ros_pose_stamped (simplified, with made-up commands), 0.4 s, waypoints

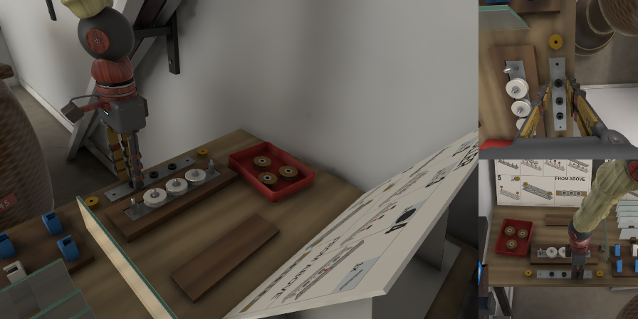R 393 167 32, -1 0 -100, -94 35 0, 31. Camera 790 -201 418, -32 76 -56, 91 42 5
pose: {position: {x: 0.3930, y: 0.1673, z: 0.0324}, orientation: {x: 0.571, y: -0.821, z: 0.000, w: 0.004}}
gripper: {position: 0.0307}

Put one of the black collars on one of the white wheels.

pose: {position: {x: 0.3923, y: 0.1666, z: 0.0264}, orientation: {x: 0.571, y: -0.821, z: 0.000, w: 0.003}}
